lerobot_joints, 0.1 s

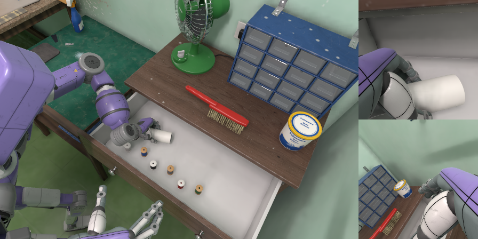R joints 102 63 -10 133 -98 86 -68, 432 -171 484, 38 83 -40, 90 -43 -3, 96, tips 15 -12 123, 21 106 124, 4 106 125, -13 107 122. L joints 110 48 -105 119 -150 98 -21, 532 228 40, 45 -9 -89, -30 -95 -5, 45, tips 14 -16 124, 21 -76 125, 4 -76 125, -12 -75 121. Torso joints 352. Camera 470 -320 982, 16 54 -83, 98 -18 7
{"right_j1.pos": 102.4, "right_j2.pos": 63.2, "right_j3.pos": -10.2, "right_j4.pos": 133.3, "right_j5.pos": -97.7, "right_j6.pos": 86.1, "right_j7.pos": -67.5, "right_grip.pos": 100, "right_thumb_x.pos": 14.9, "right_thumb_y.pos": -12.0, "right_thumb_z.pos": 123.1, "right_index_x.pos": 21.1, "right_index_y.pos": 105.6, "right_index_z.pos": 124.2, "right_middle_x.pos": 3.9, "right_middle_y.pos": 106.3, "right_middle_z.pos": 125.3, "right_ring_x.pos": -12.5, "right_ring_y.pos": 106.7, "right_ring_z.pos": 121.6, "left_j1.pos": 110.3, "left_j2.pos": 48.3, "left_j3.pos": -105.1, "left_j4.pos": 119.0, "left_j5.pos": -149.9, "left_j6.pos": 97.7, "left_j7.pos": -21.0, "left_grip.pos": 47, "left_thumb_x.pos": 14.4, "left_thumb_y.pos": -15.5, "left_thumb_z.pos": 124.2, "left_index_x.pos": 20.7, "left_index_y.pos": -75.5, "left_index_z.pos": 125.3, "left_middle_x.pos": 4.1, "left_middle_y.pos": -75.6, "left_middle_z.pos": 125.2, "left_ring_x.pos": -12.4, "left_ring_y.pos": -75.1, "left_ring_z.pos": 121.4, "t1.pos": 351.9}

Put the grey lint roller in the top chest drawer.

{"right_j1.pos": 102.4, "right_j2.pos": 63.2, "right_j3.pos": -10.2, "right_j4.pos": 133.3, "right_j5.pos": -97.6, "right_j6.pos": 86.1, "right_j7.pos": -67.5, "right_grip.pos": 100, "right_thumb_x.pos": 14.9, "right_thumb_y.pos": -12.0, "right_thumb_z.pos": 123.1, "right_index_x.pos": 21.1, "right_index_y.pos": 105.6, "right_index_z.pos": 124.3, "right_middle_x.pos": 3.9, "right_middle_y.pos": 106.3, "right_middle_z.pos": 125.3, "right_ring_x.pos": -12.6, "right_ring_y.pos": 106.7, "right_ring_z.pos": 121.6, "left_j1.pos": 109.8, "left_j2.pos": 48.1, "left_j3.pos": -105.3, "left_j4.pos": 118.6, "left_j5.pos": -150.4, "left_j6.pos": 97.4, "left_j7.pos": -20.8, "left_grip.pos": 31, "left_thumb_x.pos": 14.6, "left_thumb_y.pos": -44.5, "left_thumb_z.pos": 117.3, "left_index_x.pos": 20.2, "left_index_y.pos": -58.8, "left_index_z.pos": 121.9, "left_middle_x.pos": 4.0, "left_middle_y.pos": -66.7, "left_middle_z.pos": 122.9, "left_ring_x.pos": -11.9, "left_ring_y.pos": -70.6, "left_ring_z.pos": 120.5, "t1.pos": 351.9}
